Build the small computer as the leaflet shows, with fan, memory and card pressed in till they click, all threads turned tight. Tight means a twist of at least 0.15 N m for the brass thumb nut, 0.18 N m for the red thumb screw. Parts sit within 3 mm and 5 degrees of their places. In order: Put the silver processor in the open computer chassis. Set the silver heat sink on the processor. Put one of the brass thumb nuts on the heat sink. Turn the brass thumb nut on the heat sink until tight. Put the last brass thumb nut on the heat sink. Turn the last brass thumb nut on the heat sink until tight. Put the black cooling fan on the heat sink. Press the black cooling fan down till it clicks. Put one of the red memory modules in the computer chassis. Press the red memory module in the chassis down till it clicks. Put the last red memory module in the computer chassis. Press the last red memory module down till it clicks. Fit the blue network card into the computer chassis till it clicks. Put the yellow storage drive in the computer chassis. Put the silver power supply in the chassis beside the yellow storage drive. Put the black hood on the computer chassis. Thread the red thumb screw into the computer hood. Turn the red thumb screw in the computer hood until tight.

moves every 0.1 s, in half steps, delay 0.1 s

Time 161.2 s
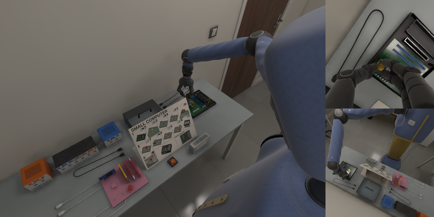C548 R538747509500600500592500461008t500484676i515514677m485514677e613608447

R500498497500600500500t500506498e498528496
R501496496500600500500
R503498497500602500500i500496499
R503498497500602500500t500505498i500497499m500499500
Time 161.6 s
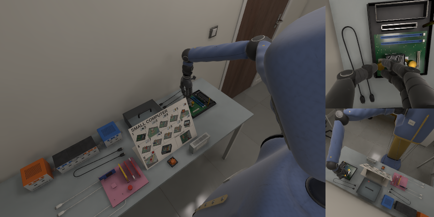C548 R538747509500600500539500408007t500483676i515514677m485513677e615613446

R502498494503600500500t500503499i500498499m500500501e500524497
R502498494503598500500
R502498494500598500500
R502498494499598502500
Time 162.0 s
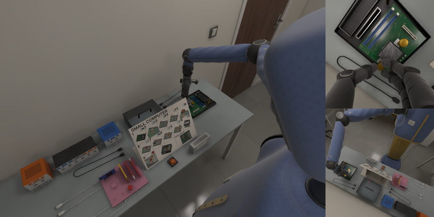C548 R539747509500600501465501406008t500483676i515513677m485514678e617618445

R502498494500596500500t500504498i500499500m500500499
R502498494500596500500e495520496
R501498493502596501500
R499498494502596501500t500503499m500497499
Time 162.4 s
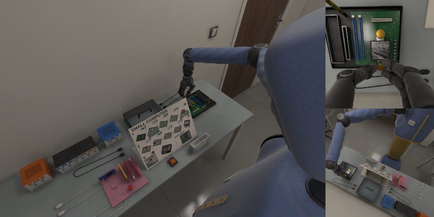C548 R539747509500600500411500454007t500484675i515513677m485516678e618623444

R499498494500598500500t500503500m500496499
R499498494500598500500
R498498493500596500500e493520497
R498498493502596501500
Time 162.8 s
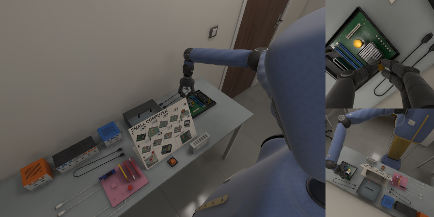C548 R539747508500600500401500517007t500485675i515513677m485515678e619627443

R497500495502598501500m500495499
R498500496500598500500
R498500496500596500500e490518497
R497500495502596501500
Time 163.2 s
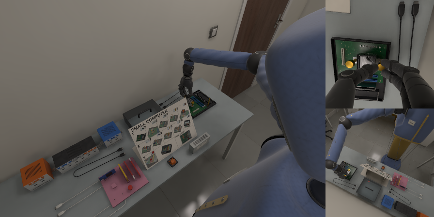C548 R539747508500600500446500584006t500485676i515512677m485515678e620631442

R498500496502598501500i500499500m500496499
R498500496500596500500
R500500497500578500500t500503499
R501500496500552500500i500501501m500495498
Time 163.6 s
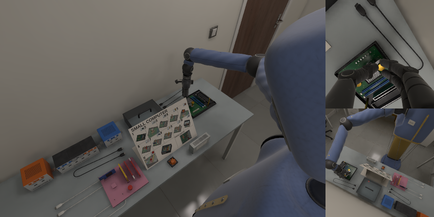C548 R538747508500600500514500599004t500486675i515509676m485516678e620635441

R503500497500526500500i500503501m500494498
hold
R504500495501502498500
hold
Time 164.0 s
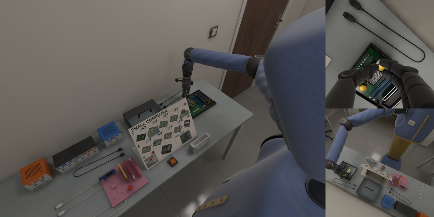C548 R538747508500600500531500595003t500486675i515508676m485517678e620636440

hold
R503498497500498500500t500501499
R504496495500492500500t500501500i500501501m500498499
R504496495498480499500t500499500i500501500m500501500e489494504
R505498497498466499500t500498500i500502500m500502500
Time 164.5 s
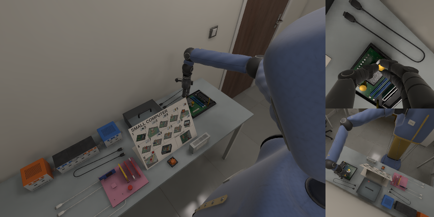C548 R538747508500600501529499596004t500486675i515509676m485517678e620636440

R505498497500444500500t500496500i500503500m500503500
R505496497501424498500t500495500i500504500m500505500
R504496498500412497500t500494501i500509501m500506500
R503498500498406499500t500495501i500511502m500503500e488484506
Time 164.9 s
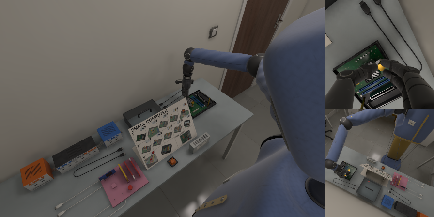C548 R538747508500600501490499600011t500483675i515512676m485520678e621634441

R501496498498404499500t500496501i500511502m500501500
R501494498500406500500i500505502
R500500497500426500500i500501501
R501504498500450500500i500499500
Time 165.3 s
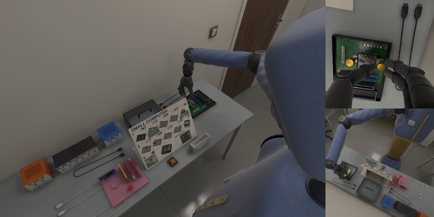C548 R539747508500600500427500569023t500478676i515523678m485523678e620630442

R500502497500472500500t500499500
R500498497
Rm500499500
hold
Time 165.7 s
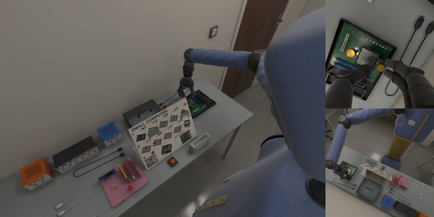C548 R539748508500600500413500549023t500477676i515522678m485523678e620629442

hold
R498498499t500505500i500495500m500494500
R500498500
Ri500495500m500494500
Rt500505500i500495500m500494500
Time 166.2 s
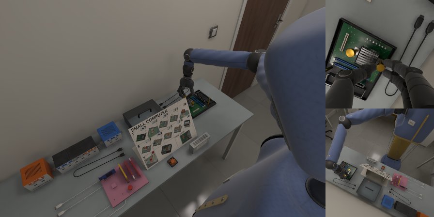C548 R539748508500600500413500549016t500480676i515519678m485518679e620630442

Rt500499500i500495500
Rt500504498i500497499m500496498
Rt500505497i500497498m500495497
Rt500508497i500496498m500494497
Rt500508498m500493498
Rt500509498i500495499
R500496497500502500500t500509497i500494498m500492497
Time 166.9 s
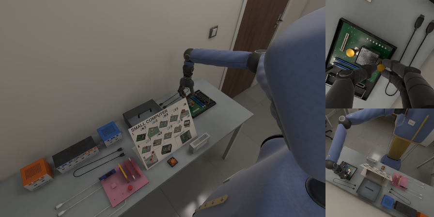C548 R539748508500600500413500549011t500482676i515515678m485515678e620630442

R500496497500514500500t500510497m500491497
R498498496500528500500t500510496i500493497m500490496
R498498496500536500500t500510496i500493497e490508500
R498496496502540501500t500511495i500493497m500490496
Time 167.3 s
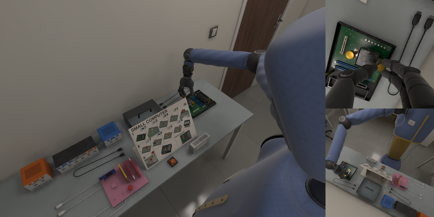C548 R539748508500600500419501558009t500483676i515514678m485515678e619630442

R498496496502540501500
R498496496500538500500t500512495i500492497m500489496
R498496496500538500500
R498496496500538500500t500513494i500491496m500488495
